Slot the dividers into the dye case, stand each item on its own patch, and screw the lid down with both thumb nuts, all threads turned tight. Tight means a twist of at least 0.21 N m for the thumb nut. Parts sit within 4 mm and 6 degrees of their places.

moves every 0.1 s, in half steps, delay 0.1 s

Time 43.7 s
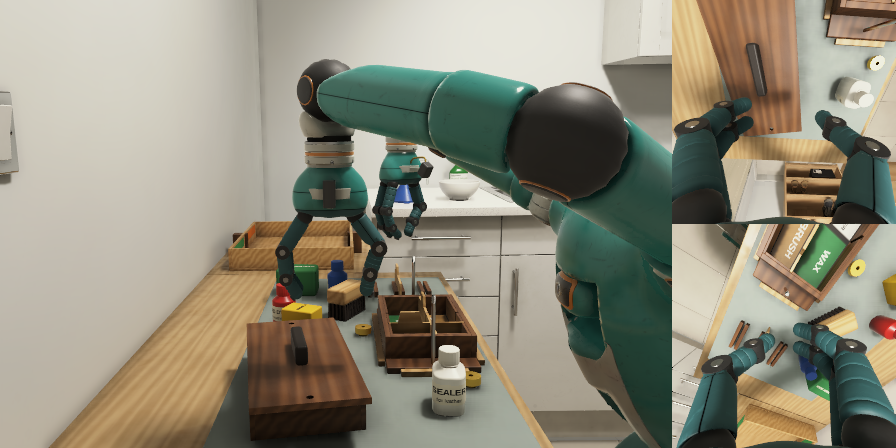C510 R529552521498600498416498445020t500481645i512518647m488518647e566512589 L495552421499600500600501498070t500544646i512457647m488457646e544508366

R507552616503560499500
R507550607503556499500
R506546580503540499500
R503536549502524501500
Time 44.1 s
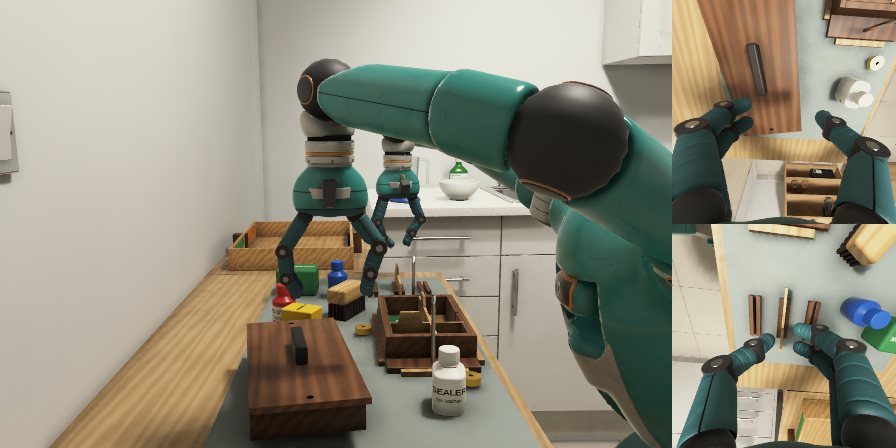C510 R531562547500600499401499488020t500481645i512518647m488518647e585517600 L495552421499600500600501498070t500544646i512457647m488457646e544507366

R500522521502512501500
R500508504
hold
hold
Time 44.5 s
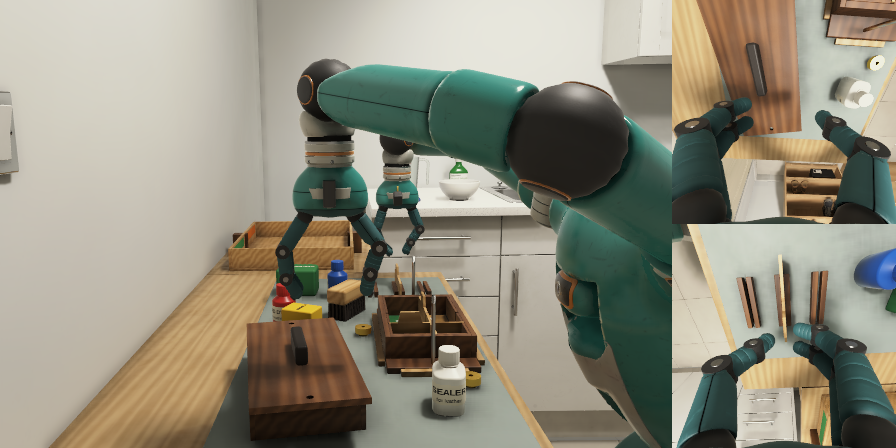C510 R531569556500600500400500505020t500481645i512518647m488518647e590518602 L495552421499600500600501498070t500544646i512457647m488457646e544507366

R498524499
R498548499498498499500
R500554500
R500544500
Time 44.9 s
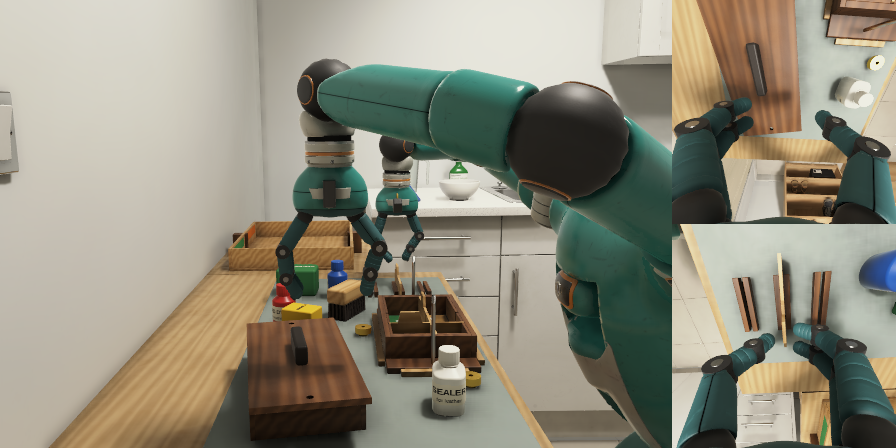C510 R531574556500600500400500504020t500481645i512518647m488518647e590519602 L495552421499600500600501498070t500544646i512457647m488457646e544507366

R501526498
hold
R500502500
hold
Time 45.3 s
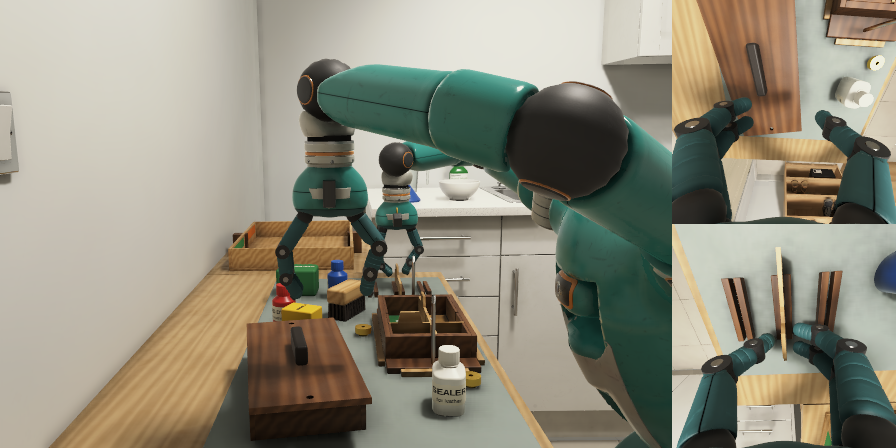C510 R531580556500600499400500504020t500481645i512518647m488518647e590520602 L495552421499600500600501498070t500544646i512457647m488457646e544507366

Rt500504500i500496500m500496500
Rt500505500i500495500m500495500
R502502501t500505500i500495500m500495500
Rt500505500i500495500m500495500
Rt500505500i500495500m500495500
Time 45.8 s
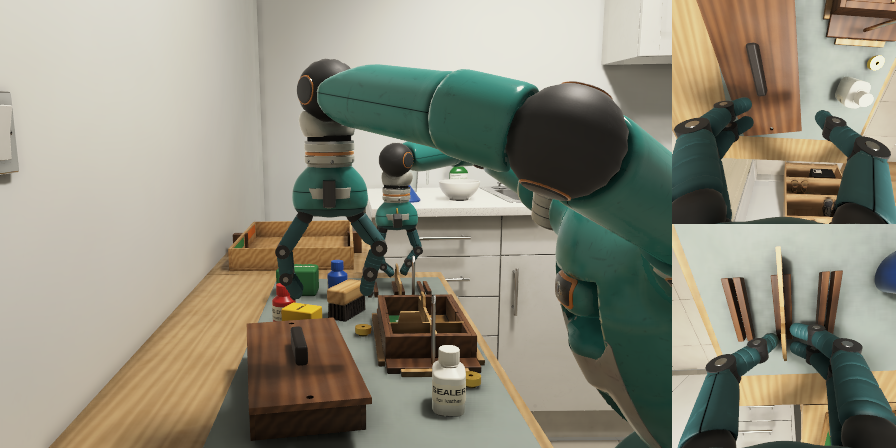C510 R531580556500600499400500504012t500485645i512515647m488514647e590520602 L495552421499600500600501498070t500544646i512457647m488457646e544507366

Rt500505500i500495500m500495500
Rt500505500i500495500m500495500
Rt500501500i500494500m500497500
Rt500504498i500496498m500496498
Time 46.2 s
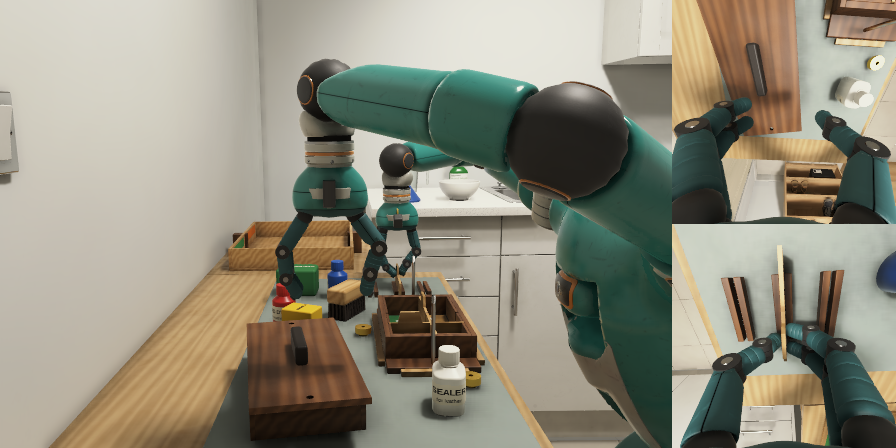C510 R531580556500600499400500504002t500490646i512509647m488509647e590520602 L495552421499600500600501498070t500544646i512457647m488457646e544507366

Rt500512493i500491495m500491495
R499496502t500520489i500487493m500486493
R500480500t500521488i500485492m500485492
R498462499
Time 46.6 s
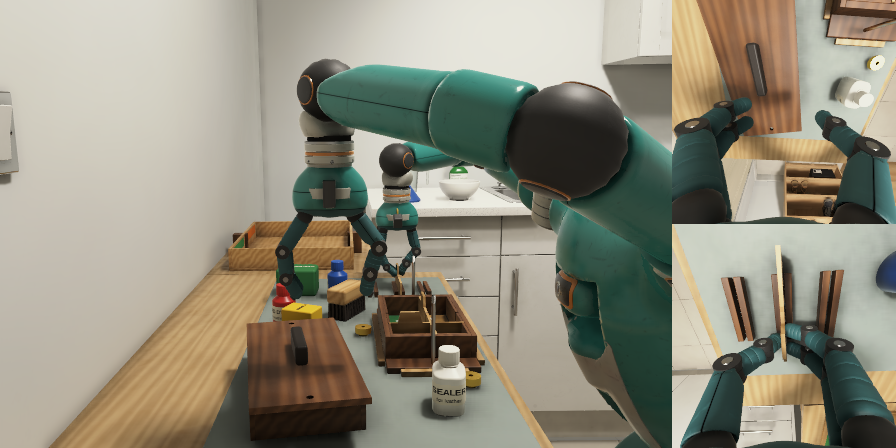C510 R531580556500600499400500504000t500491645i512508646m488508646e590520602 L495552421499600500600501498070t500544646i512457647m488457646e544507366

R499448497t500519490
R500440491501494498500m500485493
R498430470500482500500
R495420445499468502500
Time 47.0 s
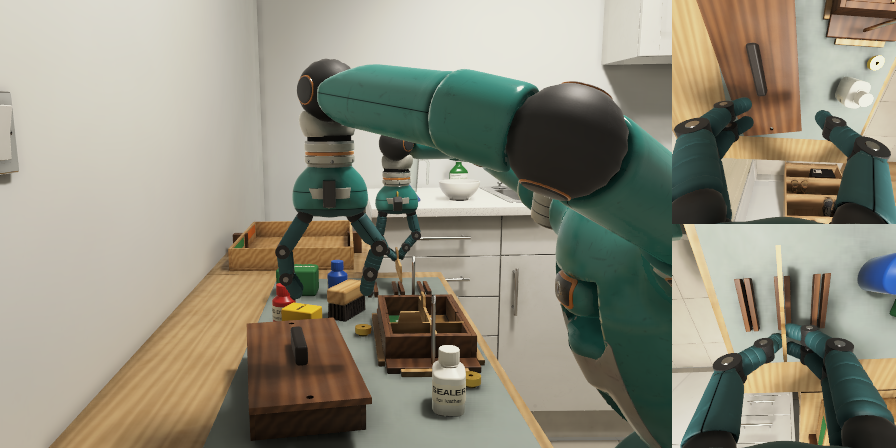C510 R531571556500600499400500503000t500492645i512507646m488507646e589519602 L495552421499600500600501498070t500544646i512457647m488457646e544507366

R494412429499458502500e443476475
R495410423499454502500
R497426410500446504500
R495452398500440504500
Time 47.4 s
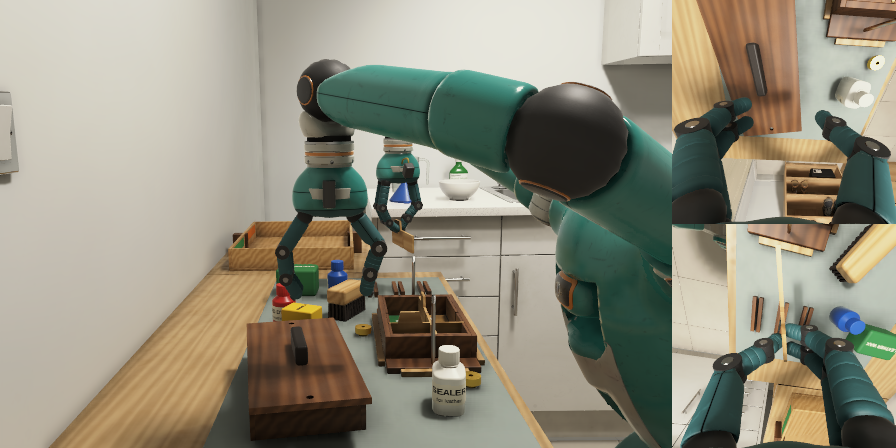C510 R530551542499600499403498474000t500492645i512507646m488507646e578514596 L495552421499600500600501498070t500544646i512457647m488457646e544508366

R493478388500434504500
R493494381500428504500e419480435
R493504379500426504500e421484427
R495514380500428504500e424492422
